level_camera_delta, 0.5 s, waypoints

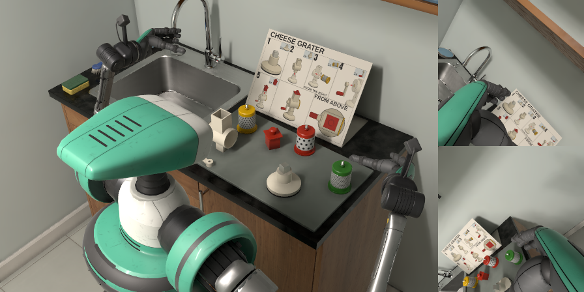R 319 808 922, -45 27 85, 87 34 36, 96, tips 15 -12 123, 21 106 124, 4 106 125, -13 107 122, -28 104 102. L -146 747 1393, 96 22 16, 17 -2 -99, 96, tips 15 12 123, 21 -106 124, 4 -106 125, -13 -107 122, -28 -104 102. Base. Camera 1201, -3 63 77, 100 4 0

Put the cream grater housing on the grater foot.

R501500497500500500500 L501499497500500500500 B527529437
